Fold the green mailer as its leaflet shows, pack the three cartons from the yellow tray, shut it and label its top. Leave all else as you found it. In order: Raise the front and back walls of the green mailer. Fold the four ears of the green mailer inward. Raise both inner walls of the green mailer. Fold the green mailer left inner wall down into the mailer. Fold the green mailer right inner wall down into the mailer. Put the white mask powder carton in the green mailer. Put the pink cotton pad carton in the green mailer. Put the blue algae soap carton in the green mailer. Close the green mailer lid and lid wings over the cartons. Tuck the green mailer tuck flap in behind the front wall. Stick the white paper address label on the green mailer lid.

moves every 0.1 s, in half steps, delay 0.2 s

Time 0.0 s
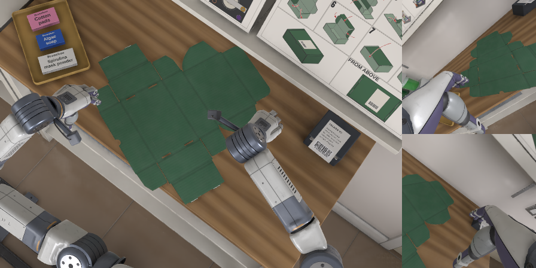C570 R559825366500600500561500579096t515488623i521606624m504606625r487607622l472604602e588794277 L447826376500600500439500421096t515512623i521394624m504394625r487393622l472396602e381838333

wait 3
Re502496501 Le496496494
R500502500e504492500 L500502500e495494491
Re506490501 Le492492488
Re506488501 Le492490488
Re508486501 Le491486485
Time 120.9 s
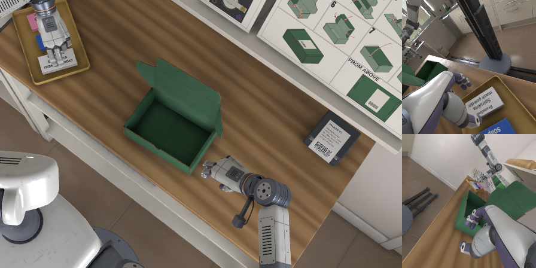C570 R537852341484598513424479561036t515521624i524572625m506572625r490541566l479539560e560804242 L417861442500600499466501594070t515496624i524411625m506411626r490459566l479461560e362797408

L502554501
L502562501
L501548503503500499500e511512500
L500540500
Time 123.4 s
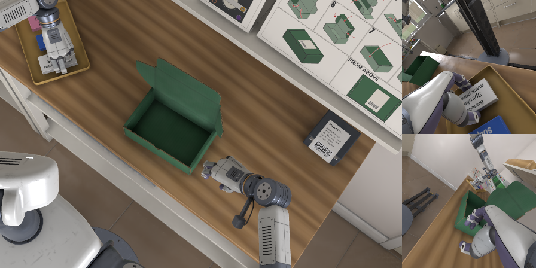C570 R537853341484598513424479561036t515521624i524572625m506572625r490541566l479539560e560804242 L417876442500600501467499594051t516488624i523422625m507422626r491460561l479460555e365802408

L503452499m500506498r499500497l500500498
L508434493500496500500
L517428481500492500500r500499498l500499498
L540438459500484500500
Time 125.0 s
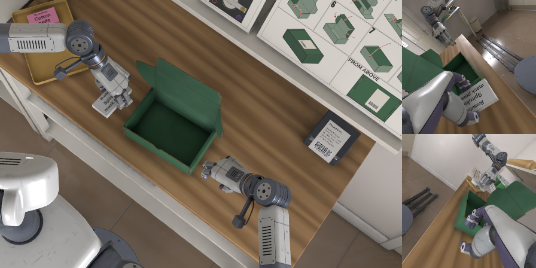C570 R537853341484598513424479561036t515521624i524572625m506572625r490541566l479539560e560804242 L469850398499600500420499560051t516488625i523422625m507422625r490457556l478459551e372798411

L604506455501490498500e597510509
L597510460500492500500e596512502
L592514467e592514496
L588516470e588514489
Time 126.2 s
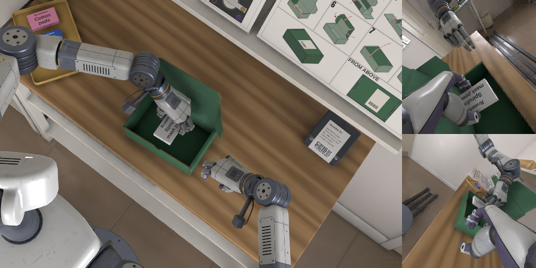C570 R536852341484598513424479561036t515521624i524572625m506572625r490541566l479539560e560804242 L507855384499600500416500554051t516488625i523422625m507422625r490457556l478459551e408804411

L501582503
L501582503
L500564500
L500542500
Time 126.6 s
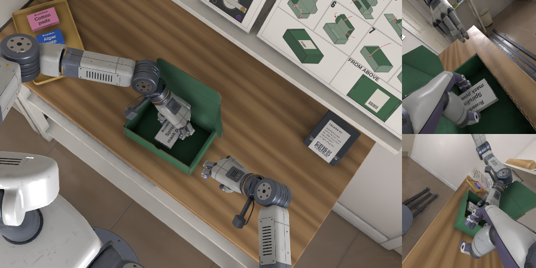C570 R537853341484598513424479561036t515521624i524572625m506572625r490541566l479539560e560804242 L507870384499600500416499554051t516488625i523422625m507422625r490457556l478459551e409811408

L500520500
hold
hold
hold
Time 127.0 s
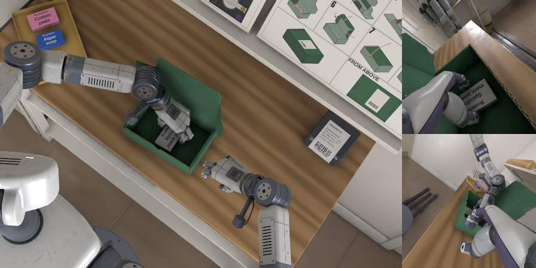C570 R537853341484598513424479561036t515521624i524572625m506572625r490541566l479539560e560804242 L507876384499600500416499554051t516488625i523422625m507422625r490457556l478459551e409814406

Lt500494500i500503500m500503500
Lt499500500i500501500m500501500
Lt500502500i500498500m500498500
Lt500504500i500496500m500496500
Lt500509500i500488500m500488500r500501502l500501501
Lt500520499i500478500m500478500r500504504l501503503
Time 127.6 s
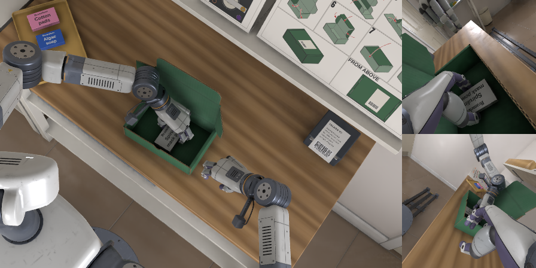C570 R537853341484598513424479561036t515521624i524572625m506572625r490541566l479539560e560804242 L507876384499600500416499554055t515490625i524420625m507420625r490457556l478459551e409814406

Lt500519498i500479499m500477500r500501505l501502505
Lr500501503
Li500496499r500499504l500500502
Lr500500504l500500502
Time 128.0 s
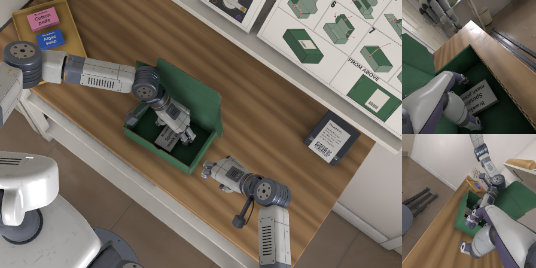C570 R537853341484598513424479561036t515521624i524572625m506572625r490541566l479539560e560804242 L507876384499600500416499554096t515510624i524397625m507396626r490459560l479461555e409814406

hold
Lr500500502l500500502
Lr500500502
Lr500501501l501500502
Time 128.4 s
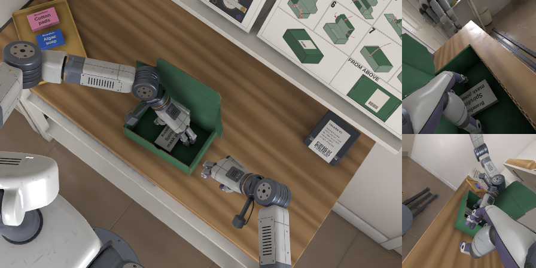C570 R537853341484598513424479561036t515521624i524572625m506572625r490541566l479539560e560804242 L507876384499600500416499554096t515512623i524395625m507393626r490459565l478461558e409814406

Lr500501501
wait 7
L498472499e498480510
L498424499e495458520
L488396503500498500500e481446527
L465402509500494500500
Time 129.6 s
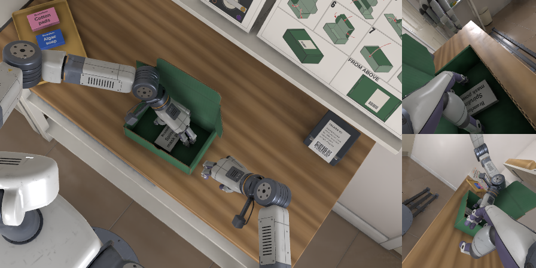C570 R537853341483598513424479561036t515521624i524572625m506572625r490541566l479539560e560804242 L507872384499600500416500554096t515512623i524395625m507393626r490460566l479461560e408810408

L437430522500488500500
L409460536500482500500
L389480546499480502500
L381490549499478502500
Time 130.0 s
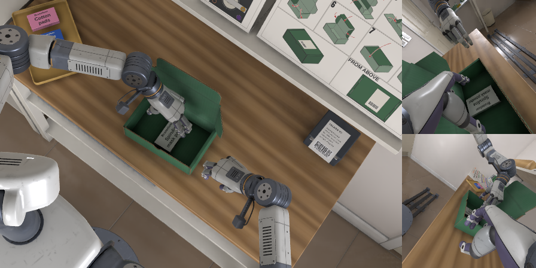C570 R537853341483598513424479561036t515521624i524572625m506572625r490541566l479539560e560804242 L498854387500600500413500549096t515512623i524395625m507393626r490460566l479461560e395802413

L383490550498478499500
L384492548500478500500e374470478
L386492554499478502500e383462471
L391494562499476502500e393462465
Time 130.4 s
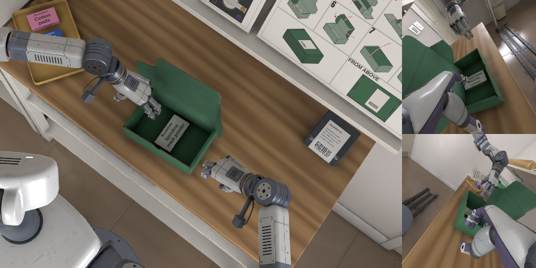C570 R537852341483598513424479561036t515521624i524572625m506572625r490541566l479539560e560804242 L474851397500600500406500534096t515512623i524395625m507393626r490460566l479461560e368798410

L401498574499476502500e407468462
L410504587500476500500e426472464
R500500500 L419506597500476500500
L424508604500474500500
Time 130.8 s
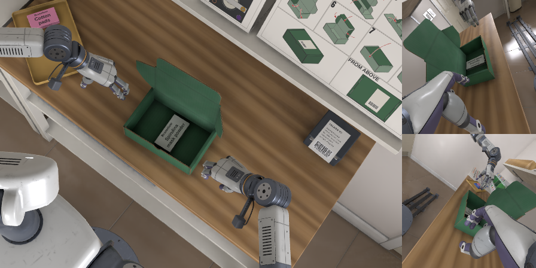C570 R537853341483598513424479561036t515521624i524572625m506572625r490541566l479539560e560804242 L452850410500600500402500518096t515512623i524395625m507393626r490460566l479461560e348791403

L426508605499474502500
L426508605499474502500
L426508605500474500500
L426508605502474501500
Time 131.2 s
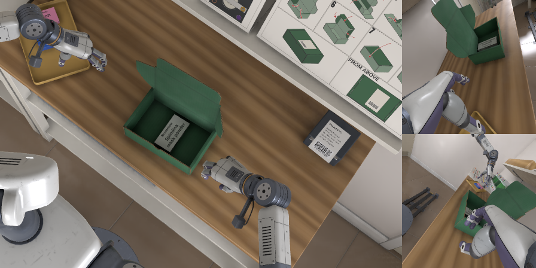C570 R537852341484598513424479561036t515521624i524572625m506572625r490541566l479539560e560804242 L436852432500600499400500499096t515512623i524395625m507393626r490460566l479461560e340788398

L426508605502476501500
L426508605502476501500
L426508605500474500500
L425508607500474500500e518504513
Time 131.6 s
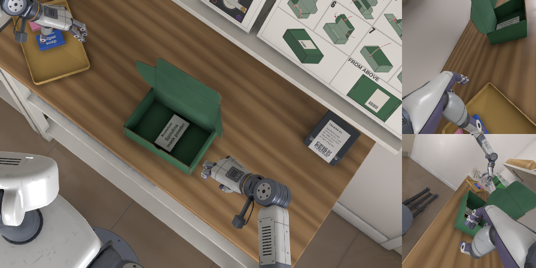C570 R537852341484598513424479561036t515521624i524572625m506572625r490541566l479539560e560804242 L421853454500600499402500481096t515512623i524395625m507393626r490460566l479461560e340788397

L432518597502476501500
L443534582502480501500
L462538555502486501500
L482522525
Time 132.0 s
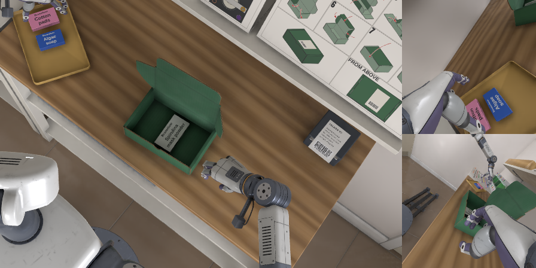C570 R537852341484598513424479561036t515521624i524572625m506572625r490541566l479539560e560804242 L406857474500600499407500464096t515512623i524395625m507393626r490460566l479461560e345790401

hold
hold
hold
hold
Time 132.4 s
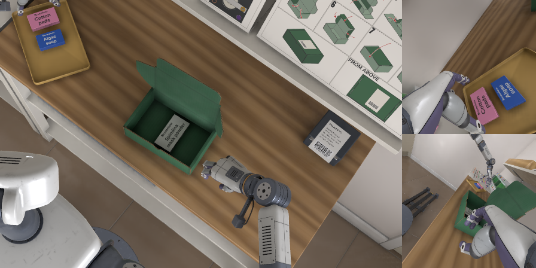C570 R537853341484598513424479561036t515521624i524572625m506572625r490541566l479539560e560804242 L402861480500600499408500460096t515512623i524395625m507393626r490460566l479461560e346792401

hold
hold
L500500500
hold
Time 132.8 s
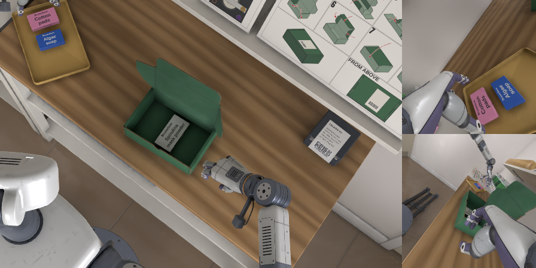C570 R537852341484598513424479561036t515521624i524572625m506572625r490541566l479539560e560804242 L402861479500600500408500460096t515512623i524395625m507393626r490460566l479461560e346792401

hold
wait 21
L499528502
L501556503
L502564501
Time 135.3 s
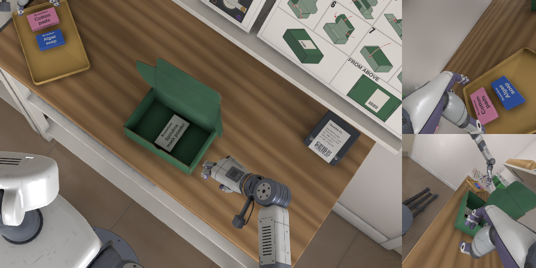C570 R537852341484598513424479561036t515521624i524572625m506572625r490541566l479539560e560804242 L402862480500600500408500460096t515512623i524395625m507393626r490460566l479461560e347793401

L502552501
L500542500
L498534499
L500520500
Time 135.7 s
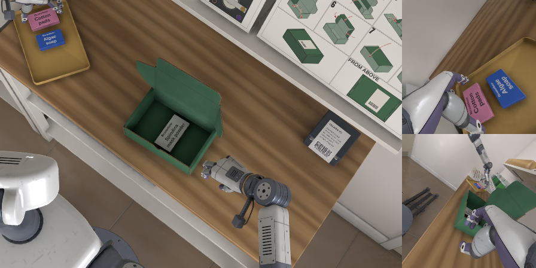C570 R537853341484598513424479561036t515521624i524572625m506572625r490541566l479539560e560804242 L402874480500600499408500460096t515512623i524395625m507393626r490460566l479461560e350798402

L500508500
hold
hold
hold
hold
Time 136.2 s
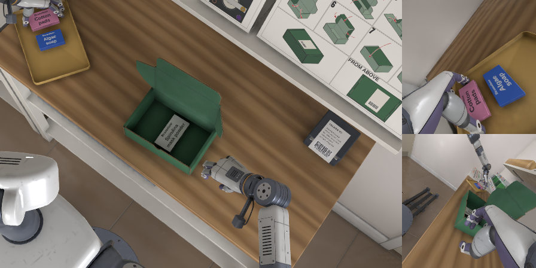C570 R537852341484598513424479561036t515521624i524572625m506572625r490541566l479539560e560804242 L402876480500600500408500460096t515512623i524395625m507393626r490460566l479461560e351800402

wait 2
Lt500492502i500505501m500505500
Lt500489502i500505501
Lt500491501i500504500
Lt500499501i500495499m500504500
Lm500504500
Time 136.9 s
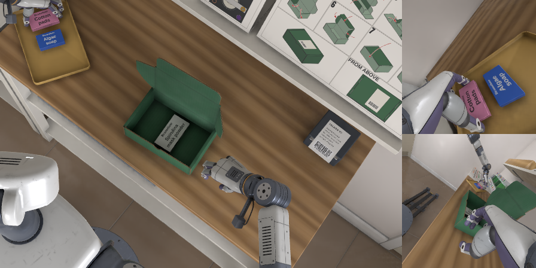C570 R537852341484598513424479561036t515521624i524572625m506572625r490541566l479539560e560804242 L402876480500600500408500460092t515506624i523401626m507398626r490460566l479461560e351800402

Lm500504500
Lt500501500m500504500
Lm500504500
Lt500497501i500499500m500501500
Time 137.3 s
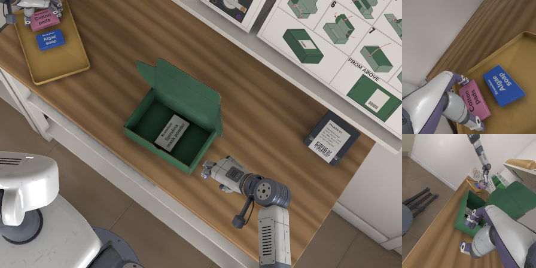C570 R537852341484598513424479561036t515521624i524572625m506572625r490541566l479539560e560804242 L402876480500600500408500460092t515507625i523398626m507402626r490460566l479461560e351800402

Lt500491502i500502500m500501500r500500498l500500498
Lt500486503i500504501m500503500r500500497l500500497
Lt500489502m500505500r500500497l501500497
Li500503501m500508500r500500497l501499497
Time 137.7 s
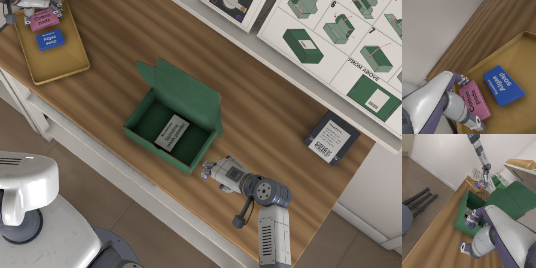C570 R537852341484598513424479561036t515521624i524572625m506572625r490541566l479539560e560804242 L402876480500600500408500460089t515505625i523400626m507402625r490460565l479461558e351800402

Lt500492501i500504501r500500497
L500498500r500500497l500500498
L500478500r500500497l500500498
L501454498
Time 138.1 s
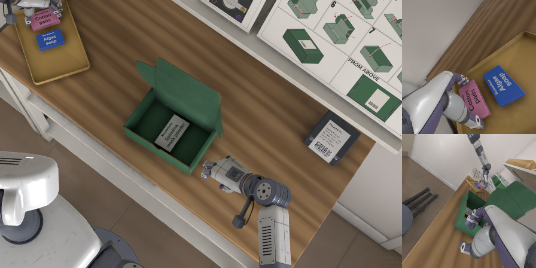C570 R537853341483598513424479561036t515521624i524572625m506572625r490541566l479539560e560804242 L402876480500600500408500460087t515503625i523401626m507403625r490460561l479460555e351799402

L506434492500498500500t500491501r500499497l500499498e475460497
L514428478500496500500
L532440453499492502500
L552462425500488500500t499491501r499499499l500499499
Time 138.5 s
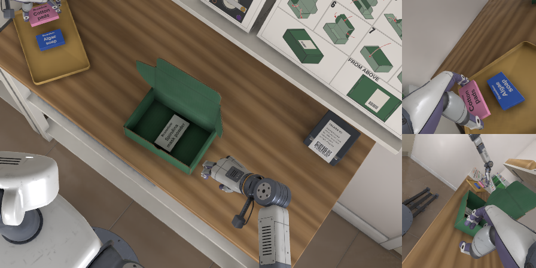C570 R537853341483598513424479561036t515521624i524572625m506572625r490541566l479539560e560804242 L404864478500600500409500459086t516503625i523401626m507403625r490459557l479460552e346792401

L567476405498484499500
L574482395498480499500
L577484392498480499500r500498499
L578484390498480499500
